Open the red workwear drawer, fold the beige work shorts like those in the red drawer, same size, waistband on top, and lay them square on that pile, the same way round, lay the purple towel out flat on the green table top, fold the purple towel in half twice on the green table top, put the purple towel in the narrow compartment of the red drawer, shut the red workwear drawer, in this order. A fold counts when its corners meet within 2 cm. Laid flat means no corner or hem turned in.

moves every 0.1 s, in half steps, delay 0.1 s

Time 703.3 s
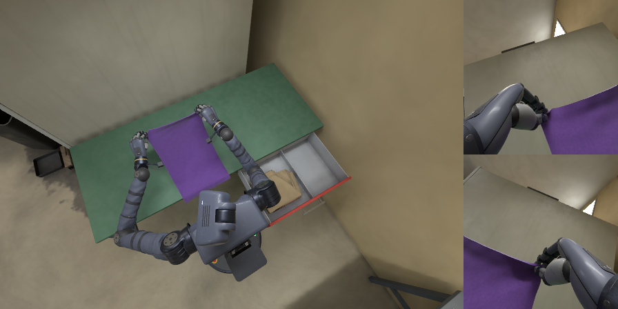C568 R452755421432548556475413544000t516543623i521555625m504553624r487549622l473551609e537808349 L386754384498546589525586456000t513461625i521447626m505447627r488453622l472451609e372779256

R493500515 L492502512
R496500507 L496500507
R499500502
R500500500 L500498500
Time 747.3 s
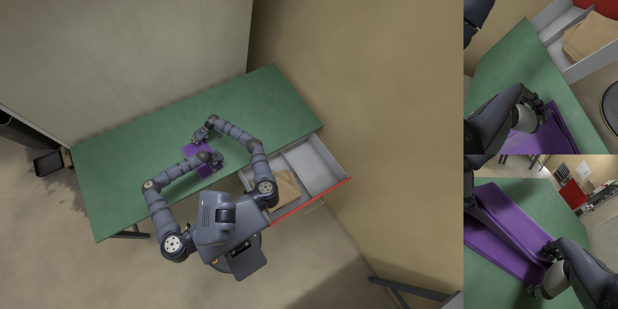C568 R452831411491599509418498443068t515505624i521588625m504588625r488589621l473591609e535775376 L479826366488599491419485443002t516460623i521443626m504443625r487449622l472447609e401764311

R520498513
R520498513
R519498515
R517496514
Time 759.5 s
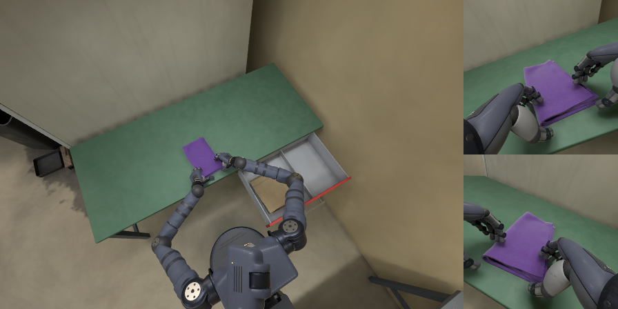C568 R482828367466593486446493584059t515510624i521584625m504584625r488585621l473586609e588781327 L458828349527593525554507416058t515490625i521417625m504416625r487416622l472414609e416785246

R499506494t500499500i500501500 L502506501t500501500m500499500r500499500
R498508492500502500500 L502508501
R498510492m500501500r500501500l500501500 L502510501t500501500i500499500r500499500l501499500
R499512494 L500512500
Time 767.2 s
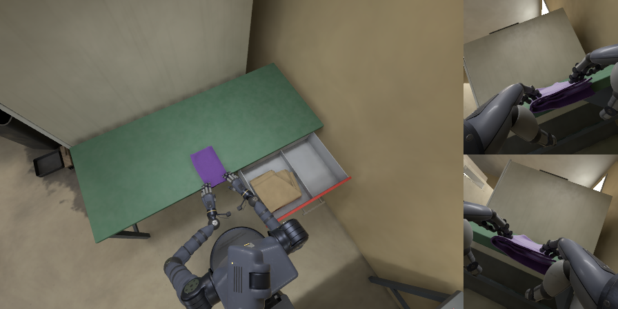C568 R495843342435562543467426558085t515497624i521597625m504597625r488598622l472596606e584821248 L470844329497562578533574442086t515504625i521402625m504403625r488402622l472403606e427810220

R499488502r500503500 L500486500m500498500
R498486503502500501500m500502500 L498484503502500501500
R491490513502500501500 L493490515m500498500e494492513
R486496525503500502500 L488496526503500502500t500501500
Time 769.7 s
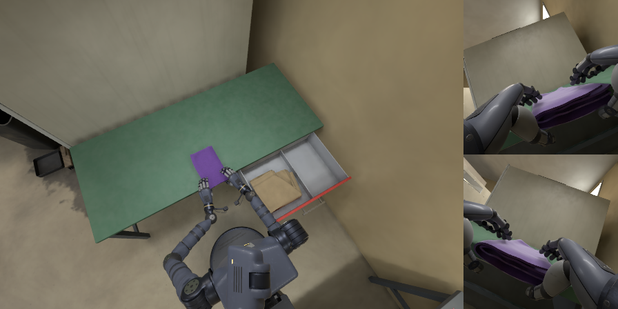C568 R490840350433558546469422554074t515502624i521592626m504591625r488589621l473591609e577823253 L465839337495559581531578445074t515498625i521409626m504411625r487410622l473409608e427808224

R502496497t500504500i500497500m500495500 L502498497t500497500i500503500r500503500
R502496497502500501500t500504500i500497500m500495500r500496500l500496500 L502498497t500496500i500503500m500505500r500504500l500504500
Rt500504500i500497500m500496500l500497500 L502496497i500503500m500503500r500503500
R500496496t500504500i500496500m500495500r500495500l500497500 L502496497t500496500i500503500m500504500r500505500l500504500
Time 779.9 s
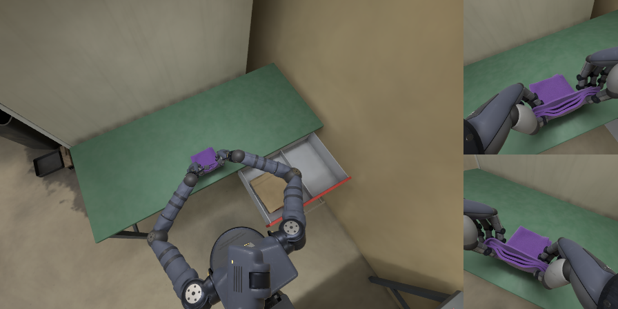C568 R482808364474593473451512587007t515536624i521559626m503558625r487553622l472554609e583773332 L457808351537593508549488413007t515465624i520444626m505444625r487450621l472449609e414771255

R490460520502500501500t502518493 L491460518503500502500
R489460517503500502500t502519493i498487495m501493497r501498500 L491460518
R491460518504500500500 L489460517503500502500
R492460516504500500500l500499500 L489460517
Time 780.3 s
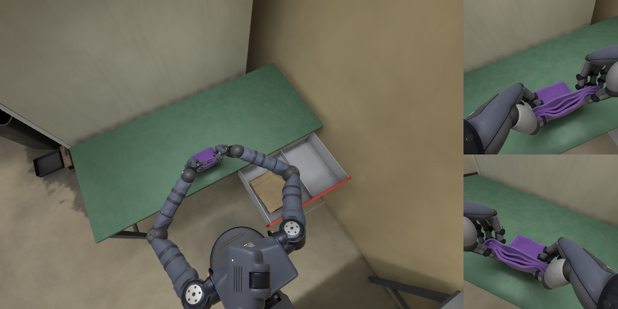C568 R480799369473593474451510587007t515536624i521558626m504558625r487552622l472554609e580769334 L455799355536593509549490413007t515465624i520444626m505444625r487450621l472449609e415767257

R489458517503500502500 L490458515503500502500
R490460515503500502500 L490458515
R492458516503500502500e489476510 L490460515503500502500
R493458515503500502500 L492458516504500500500e501472510
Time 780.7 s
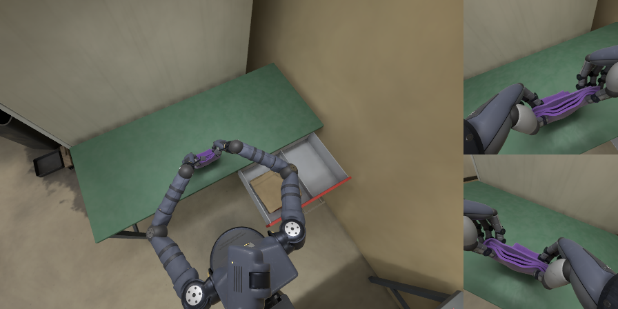C568 R478791372472593477451507587007t515536624i520558626m504558625r488552622l472553609e577765336 L453791359534593511549492413006t515465624i520443626m505444625r487450621l472449609e416763260

R493456515503500502500 L493458515504498500500
R492456512503500502500 L492456512503500502500
R493458510 L493456510503500502500
R495456508503500502500 L495456508503500502500
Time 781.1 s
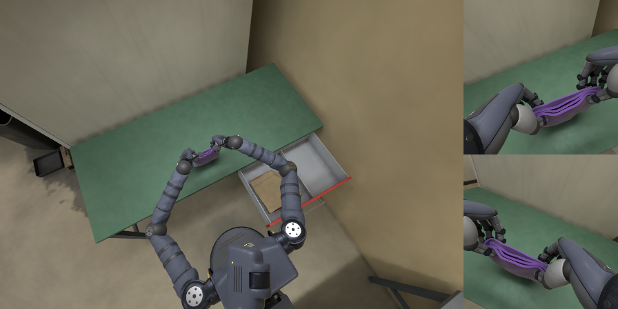C568 R476782375471593479451505587007t515536624i520558626m504558625r488552622l472553609e574761337 L451782362533593514549495413006t515465624i520443626m505443625r487450621l472449609e416757262

R497456508503500502500 L496456507503500502500
R498454506503500502500 L497454505503500502500
R498456503503500502500 L498456503503500502500
R499462502503500502500 L499462502503500502500
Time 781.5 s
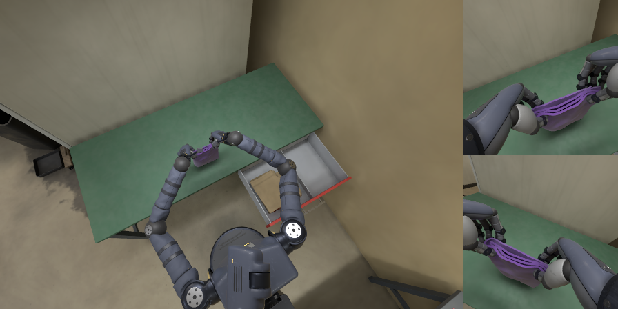C568 R475772377470593480451502587007t515536624i520558626m504558625r488552622l472553609e572757338 L450772364532593516549498413006t515465624i520443626m505443625r487450621l472449609e417752264

R499470502 L497470501
R499480502502500501500 L500480500502500501500
R500488500 L500488500
R500494500
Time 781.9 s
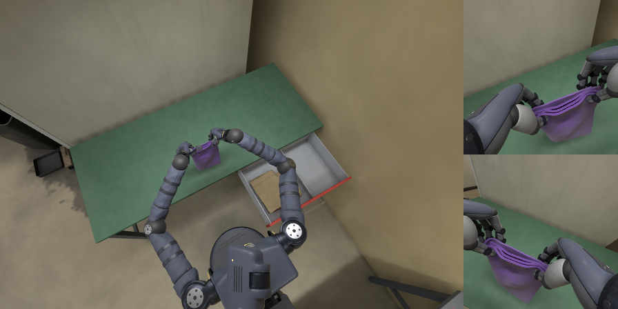C568 R475767377469593482451500587007t515536624i520559626m504558625r488552622l472553609e572755339 L450767364531593517549500413006t515465624i520443626m505443625r487450621l472449609e417750264

hold
hold
hold
hold
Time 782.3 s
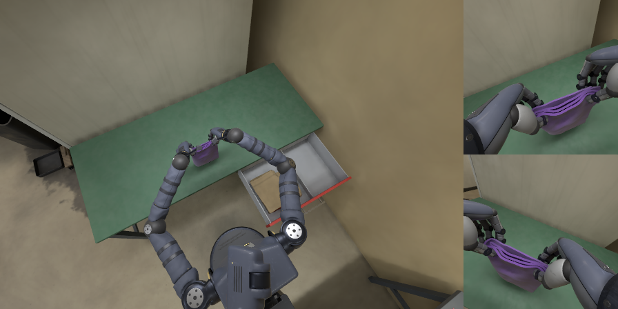C568 R475766378469593482451500587007t515536624i520559626m504558625r488552622l472553609e571755339 L450766364531593517549500413006t515465624i520443626m505443625r487450621l472449609e417750264

R501500498
hold
hold
hold
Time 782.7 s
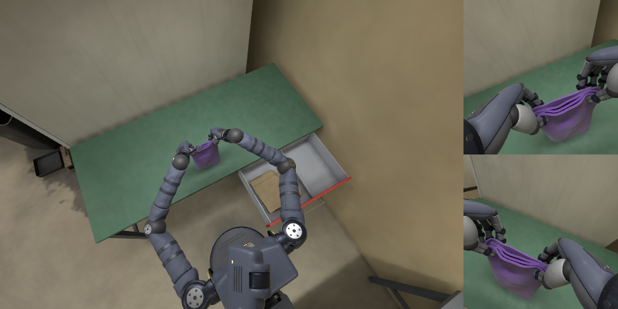C568 R475766377469593482451500587007t515536624i520559626m504558625r488552622l472553609e572755339 L450766364531593517549500413006t515465624i520443626m505443625r487450621l472449609e417750264

hold
hold
hold
hold
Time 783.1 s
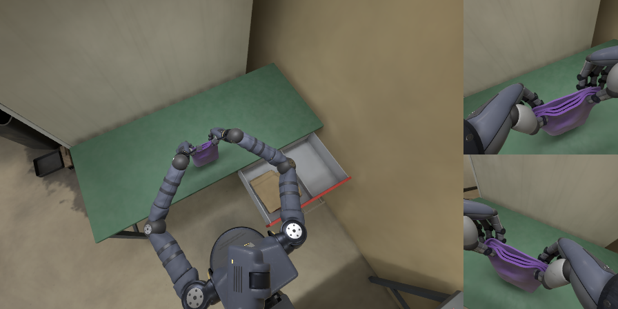C568 R475766377469593482451500587007t515536624i520559626m504558625r488552622l472553609e572755339 L450766364531593517549500413006t515465624i520443626m505443625r487450621l472449609e417750264

hold
hold
hold
hold
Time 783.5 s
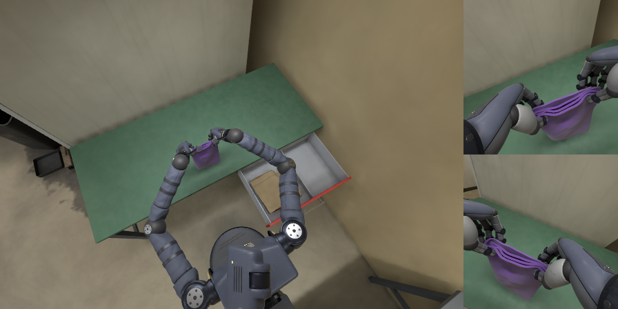C568 R475766377469593482451500587007t515536624i520559626m504558625r488552622l472553609e572755339 L450766364531593517549500413006t515465624i520443626m505443625r487450621l472449609e417750264

hold
hold
hold
hold
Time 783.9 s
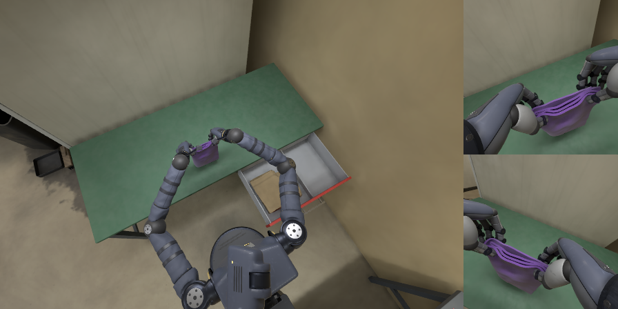C568 R475766377469593482451500587007t515536624i520559626m504558625r488552622l472553609e572755339 L450766364531593517549500413006t515465624i520443626m505443625r487450621l472449609e417750264

hold
hold
hold
hold
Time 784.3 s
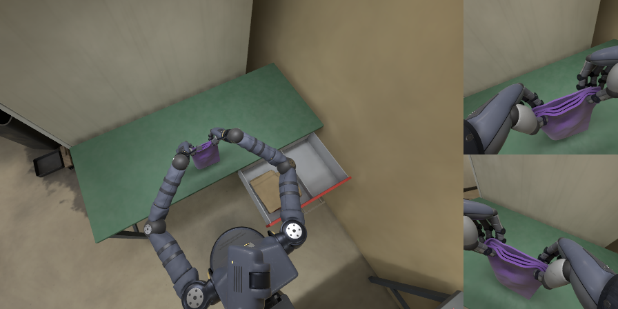C568 R475766377469593482451500587007t515536624i520559626m504558625r488552622l472553609e572755339 L450766364531593517549500413006t515465624i520443626m505443625r487450621l472449609e417750264

hold
hold
hold
R499500497 L500498496
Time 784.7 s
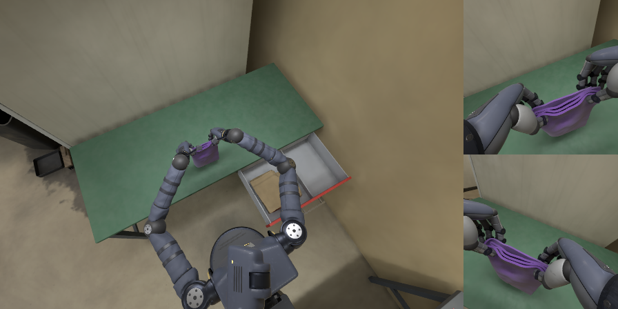C568 R475766377469593482451500587007t515536624i520559626m504558625r488552622l472553609e572755339 L450766364531593517549500413006t515465624i520443626m505443625r487450621l472449609e417750264

R500500493 L500500493
R500500488 L500500486500498500500
R501500484501498498500 L500500481500496500500
R500500478500496500500 L502500475500496500500
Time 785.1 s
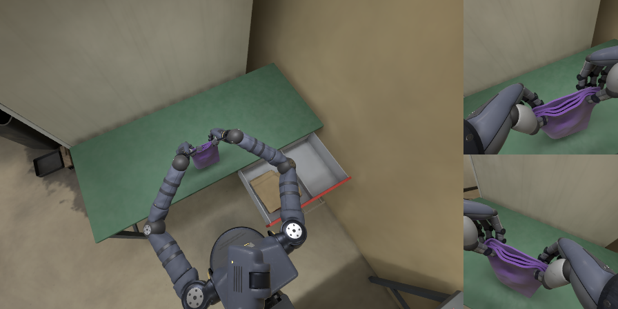C568 R475767376469593482450500587007t515536624i520559626m504558625r488552622l472553609e572755339 L450766362531593518550500413006t515465624i520443626m505443625r487450621l472449609e415751263

R500500474500496500500 L502502471500496500500e482502484
R501502469500496500500 L503502466500496500500e478502479
R500502467500494500500 L501502462500496500500
R500502464500494500500 L503502459500494500500
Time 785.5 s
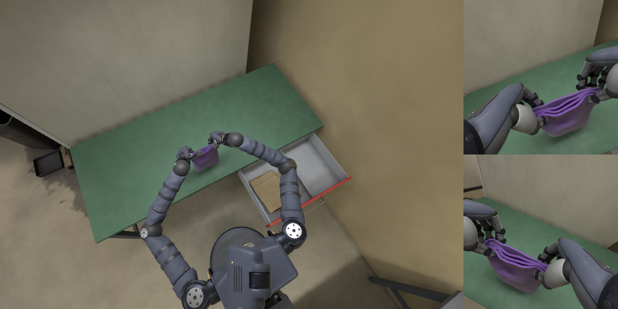C568 R475767370470593481448500585007t515536624i520559626m504558625r488552622l472553609e574757338 L451767356531593519552500415006t515465624i520443626m505443625r487450621l472449609e411752258

R501500462500494500500 L504502457500494500500
R500502460500494500500 L503502454500494500500
R500502460500492500500 L504502453498494499500
R498502458500492500500e510500499 L503502452498494499500
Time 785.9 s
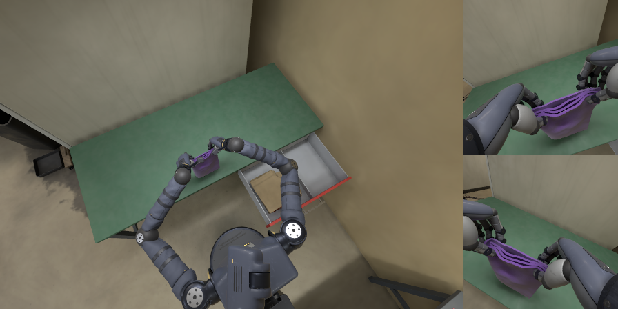C568 R475768362470593480444500583007t515536624i520559626m504558625r488552622l472553609e575758338 L451768346530593521556500417006t515465624i520443626m505443625r487450621l472449609e407754254

R499502457500494500500 L503504452500494500500
R499502457500494500500 L503502452500494500500
R501504458500494500500 L503502452499494502500
R500502460500492500500 L504502453499494502500
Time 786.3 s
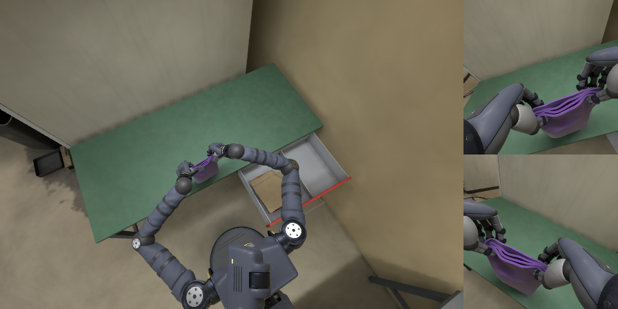C568 R475768353471593479440500580007t516536624i520559626m504558625r488552622l472553609e577758338 L452768336529593522560500420006t514464624i520443626m505443625r487450621l472449609e403756248

R501502462 L505504456498494499500e485498479
R500502464498494499500 L503502459498494499500m500507497
R498504466498494499500 L502502461500494500500
R499502468500494500500 L504502464500496500500
